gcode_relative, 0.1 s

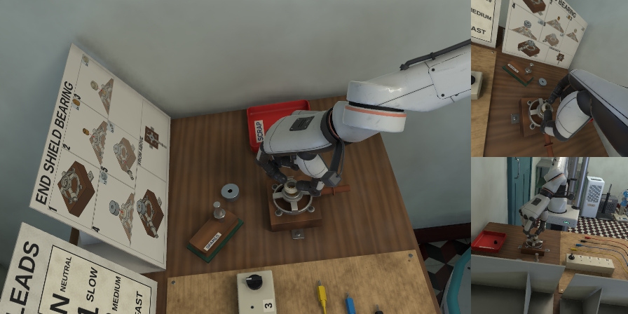R 731 -8 73, 3 -1 -100, 88 -47 3, 8, tips 24 45 155, 25 85 157, 9 64 89, -15 61 79, -31 60 72. Base. Camera 686 548 835, 16 -63 -76, -99 -9 -14

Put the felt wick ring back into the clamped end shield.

G91 G1 X-0.2 Y0.0 Z-1.5 A0.0 B0.0 C0.0 S0.0
